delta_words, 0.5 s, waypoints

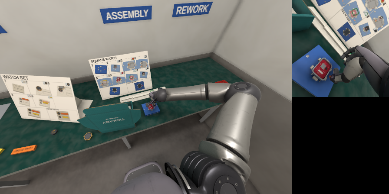R 44 566 416, 0 100 0, -32 0 95, 21, tips 13 16 91, 14 63 92, 6 37 62, -8 34 55. Base. Head -19 51. Camera 615, 0 78 63, 100 0 0

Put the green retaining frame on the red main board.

R right 12 down 7 away 114 tipnear 2 ccw 3 tipleft 4 open 9t499495500i499506500m500500500r500500500 B500500500
